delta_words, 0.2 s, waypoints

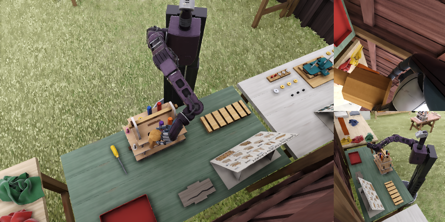R -28 853 362, -93 36 1, 1 4 -100, 33, tips 13 7 104, 13 68 105, 5 38 52, -8 36 47, -18 35 42. Base. Camera 1300, 1 87 50, 100 -1 0

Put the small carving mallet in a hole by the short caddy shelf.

R near 1 close 15t499516498i501485498m500500500r500500500l500500500 B472538440
